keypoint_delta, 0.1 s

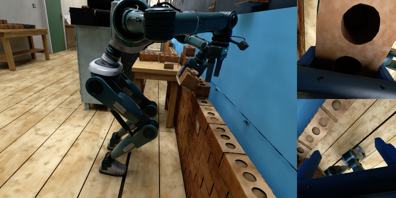R 277 174 678, -1 100 0, -58 0 -82, 110. L 253 285 997, -43 90 3, -90 -43 4, 85. Base. Camera 979, 3 40 92, 100 -7 0

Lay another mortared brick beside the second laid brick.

R499499500501500500501501500 L491510458513506500486494501 B500500500
